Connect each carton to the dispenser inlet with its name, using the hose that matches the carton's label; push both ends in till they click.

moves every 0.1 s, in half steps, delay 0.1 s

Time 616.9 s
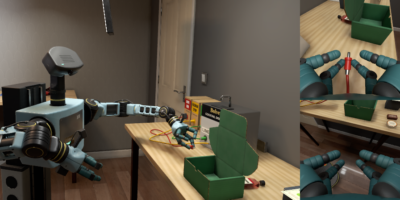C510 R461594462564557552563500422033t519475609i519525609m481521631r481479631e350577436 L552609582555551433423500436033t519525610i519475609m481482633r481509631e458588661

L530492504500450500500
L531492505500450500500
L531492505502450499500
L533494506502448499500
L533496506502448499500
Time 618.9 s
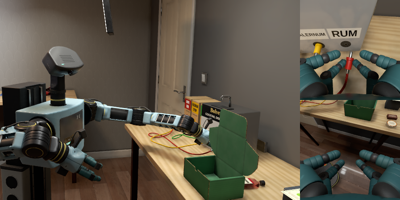C510 R461594462564557552563500422033t519475609i519525609m481521631r481479631e350577436 L585614593577555533540499408033t519525610i519475609m481484632r481513632e485590626

L510502510
hold
hold
hold
hold
hold
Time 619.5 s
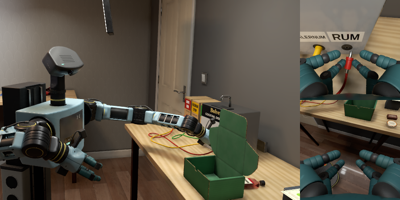C510 R461594462564557552563500422033t519475609i519525609m481521631r481479631e350577436 L588614594575555536543500410033t519525610i519475609m481483633r481512631e486587622

hold
L498500501
hold
L499500503
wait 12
Lr500499500
Lm500510497
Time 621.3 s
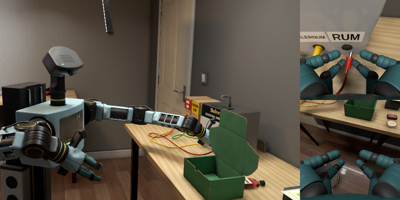C510 R461594462564557552563500422033t519475609i519525609m481521631r481479631e350577436 L588615595575556536543500410033t519525610i519475609m481483633r481512631e486587622

Lr500498500
Lr500495499
Lr500492498
Lr500489496
Lr500487494
